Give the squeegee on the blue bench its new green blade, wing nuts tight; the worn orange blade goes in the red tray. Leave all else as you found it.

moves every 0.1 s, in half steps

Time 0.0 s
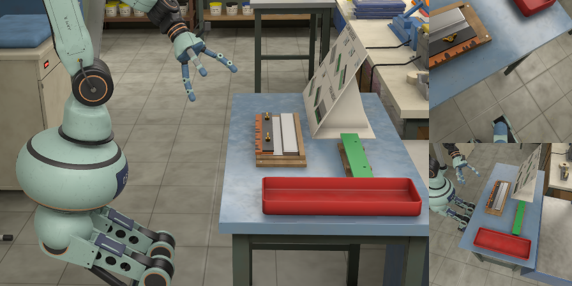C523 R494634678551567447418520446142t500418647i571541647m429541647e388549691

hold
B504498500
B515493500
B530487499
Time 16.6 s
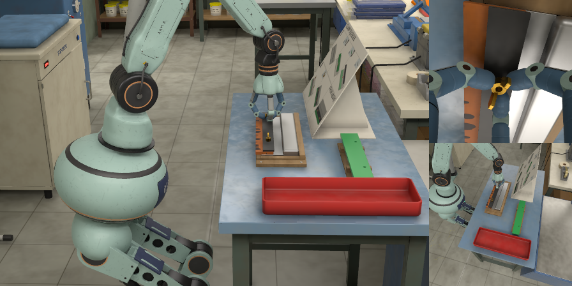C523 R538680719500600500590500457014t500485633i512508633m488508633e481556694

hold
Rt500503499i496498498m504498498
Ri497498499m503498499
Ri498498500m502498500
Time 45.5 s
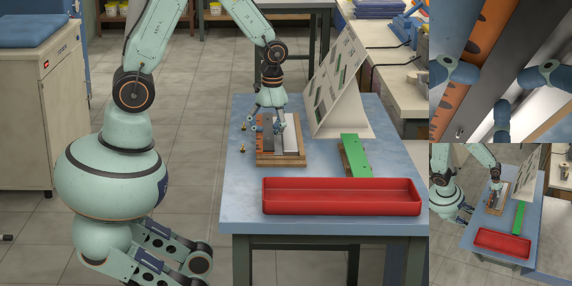C523 R538682698499600500600502494037t500470632i521514631m480514631e481556688

R500484500
R501480502t500508497i495496498m504495498
R501478502
R500476500
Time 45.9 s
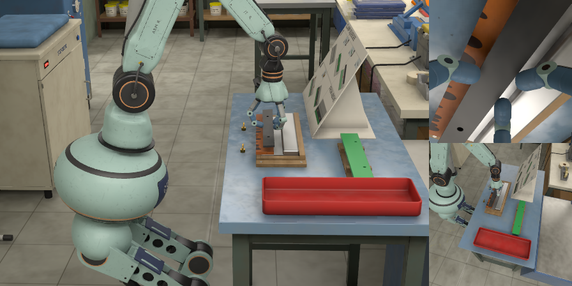C523 R538677698499600500600501494034t500471633i518514630m481514631e478554687

R499478498
R499486498
R500494500
hold
hold
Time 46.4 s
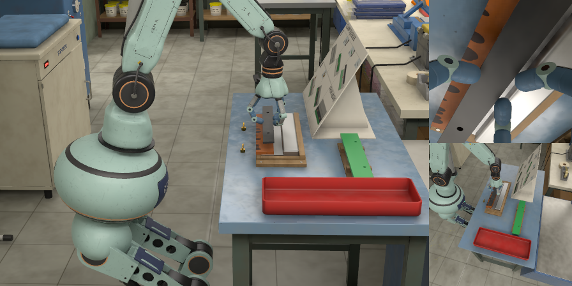C523 R538675698499600500600501494034t500471633i518514630m482513631e476553687

R522500499
R543502498
R558504497
R563504497502498499500
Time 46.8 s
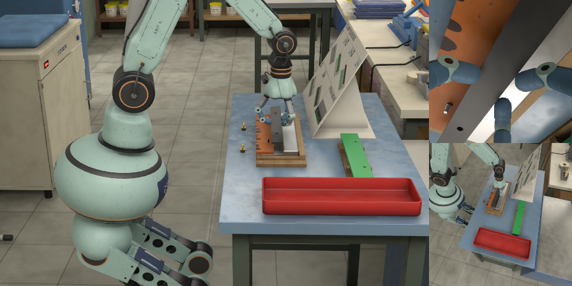C523 R546675697498600500600502494034t500471633i518514630m482513631e482556688

R552508498502498499500
R539512497
R520516500
R506518499
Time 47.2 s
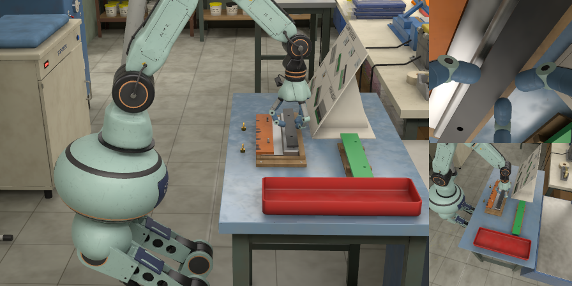C523 R555678697498600501600502495034t500471633i518514630m482513631e489560688

R500512500
hold
hold
Rt500504498i499498499m501498499
Rt500499500i500499500m500499500
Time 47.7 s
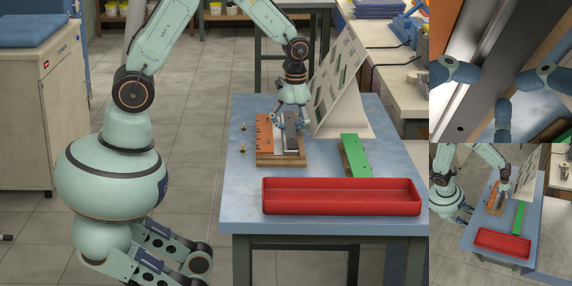C523 R555680697499600501600502495034t500471633i518514630m482514631e490561688

R500498500t500498503i502501500m498501500
R500496500t500496506i504502500m496502500
R500496500t500492510i512507510m488507510
R500494500t500478511i522511516m478511516
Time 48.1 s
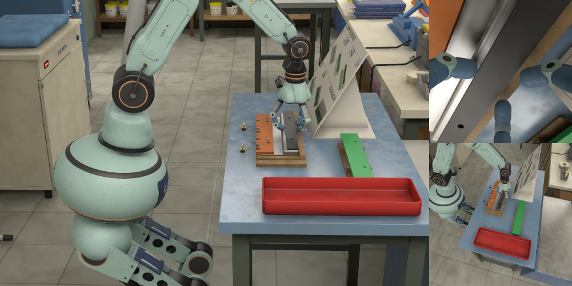C523 R555679697499600501600501495048t500466640i525518636m474518636e490560688

R500490500t500471508i526513514m474513514
R496488500t500468504i520509507m480509507
R491470500500500500500t500488500i511505502m489505501
R478450501t500501499i505502500
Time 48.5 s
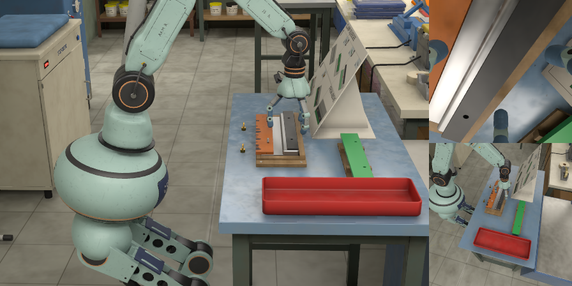C523 R554673697498600501600502495101t500437647i548529647m451529647e487559688

R449450504499500503500
R425458504498500505500
R429470504499500507500
R451482503
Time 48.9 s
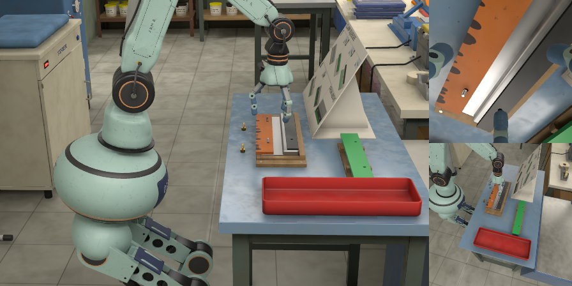C523 R540665698496600500600504495100t500441646i550529646m450529646e474552687

R477492502
R494498501
hold
hold
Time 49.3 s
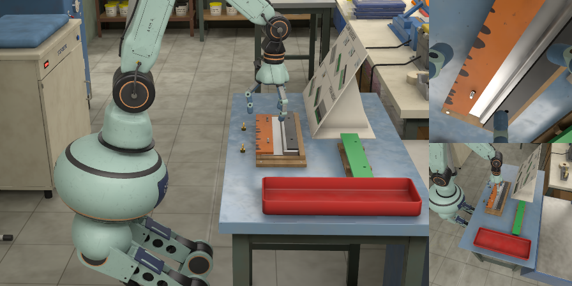C523 R538665698495600500600505495100t500441646i550529646m450529646e471552686

hold
Rt500497501i504501501m496502501
Rt500489502i510505502m490505502
Rt500483501i517509501m483509501
Rt500484500i516510499m484509499
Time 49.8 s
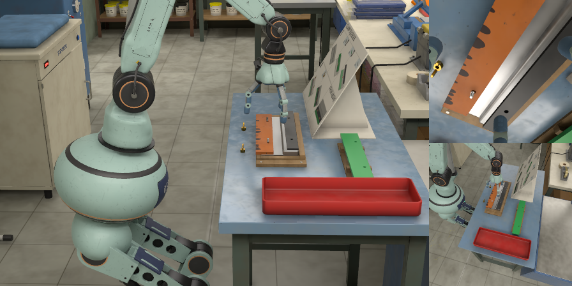C523 R538665698495600500600505495130t500427648i563536648m437536648e471552686

Ri511507498m489506498
Rt500493499i505503499m495503499
hold
hold
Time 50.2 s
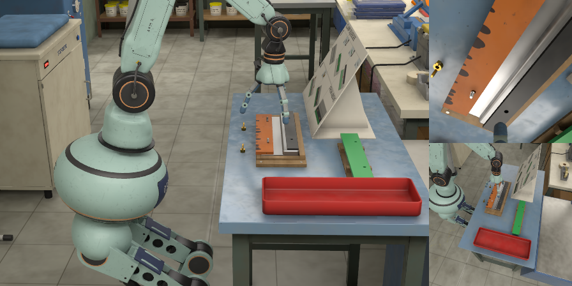C523 R538665698495600500600505495142t500418647i571541647m429541647e471552686

R498500501500480500500t500505500i495497500m506497500
R496502500500458500500t500513500i490494500m510494500
R494504501500434500500i490494500m510494500
R492504502498416501500t500509499i491495499m509495499
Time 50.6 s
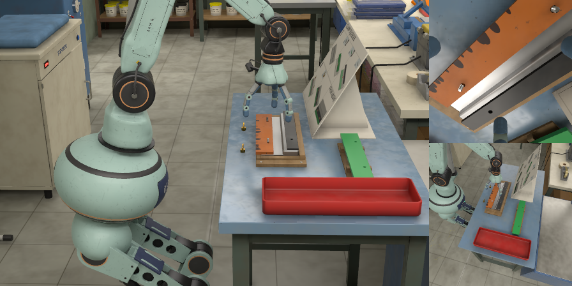C523 R537665698495600498595505532124t500430647i561535647m439535647e471551686

R492504502498406501500t500506500i491495500m509495500
R489504501500402500500t500505500i490494500m510494500
R489506501500400500500t500505500i490494500m510494500
R491506500498400501500t500507500i490494500m510494500
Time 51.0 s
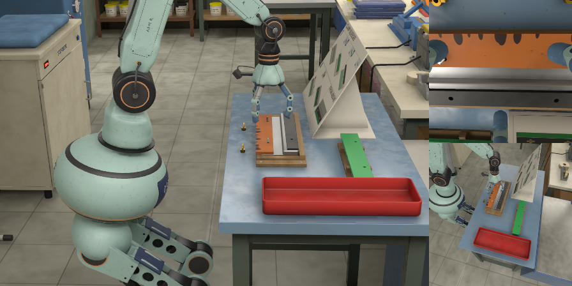C523 R535666698497600495549506587101t500437647i549528647m451528647e469551687

R492506502498402501500t500508500i490494500m510495500
R492504502500400500500t500508500i496498500m504498500
R489504501500400500500t500508500i496498500m504498500
R489504501500402500500t500509500
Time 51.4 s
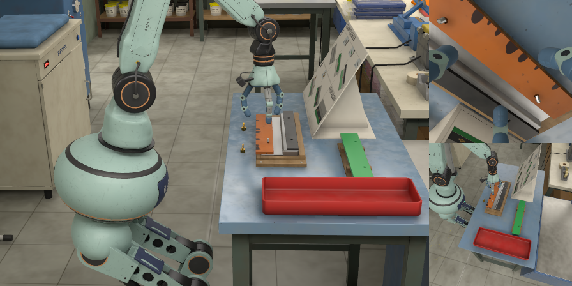C523 R533667698502600494477506597084t500447647i542525647m458525647e467550686

R491504500500402500500t500501500i494497499m506497499
R491506500500400500500t500513498i479488495m521488495
R489506501499400498500t500505499i494496499m506496499
R491504500499400498500t500502500i505503501m494503501
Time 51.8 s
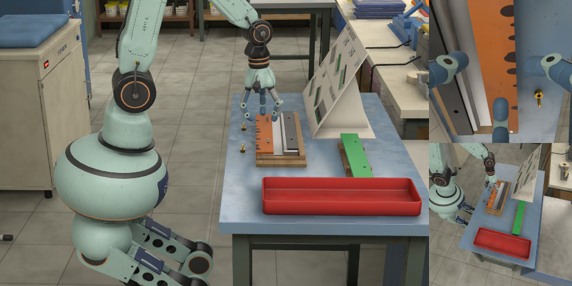C523 R531669698506600497417507555060t500457646i530518645m470518645e464549686

R490506498497402499500
R493510499500412500500
R494522501500444500500
R498534501500478500500
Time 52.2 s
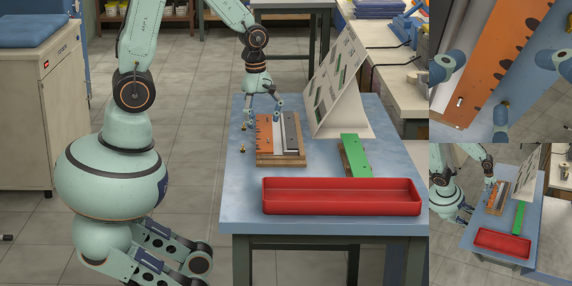C523 R530672698507600500400507507077t500454646i540523647m459524647e463549685

R500524500
R500508500500500500500
hold
hold
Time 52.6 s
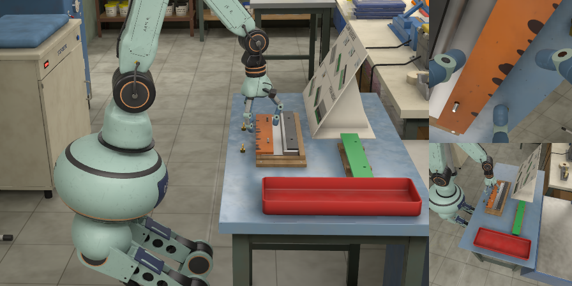C523 R530674698507600500400507506077t500454646i540523647m459524647e466550686

R502516499
R504530498
R504534498
R502530499
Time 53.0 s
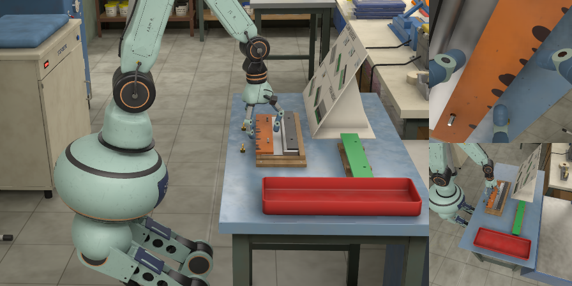C523 R530680698507600500400507506077t500454646i540523647m459524647e470551687

R502520499
hold
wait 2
Rt500499501
Rt500506500i495497500m505497500
